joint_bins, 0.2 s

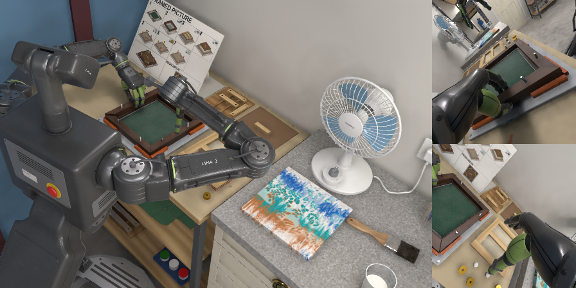R joints 92 47 -74 132 66 -98 81, 412 -137 200, 0 0 -100, 100 0 0, 96, tips 15 -12 123, 21 106 124, 4 106 125, -13 107 122, -28 104 102. L joints 78 37 -88 55 136 -80 -94, 532 181 39, -7 -22 -97, 22 95 -23, 22, tips 15 -28 124, 24 -64 125, 6 -64 125, -10 -43 56, -22 -42 51. Torso joints 378. Base. Camera -531 -720 1191, 64 32 -70, 52 -85 8

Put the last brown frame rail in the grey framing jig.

128 128 128 128 128 128 128 255 128 128 128 128 128 128 128 128 128 128 128 128 128 128 128 126 127 128 127 127 129 127 18 128 128 128 128 128 128 128 128 128 128 128 128 128 128 128 128 128 128 128
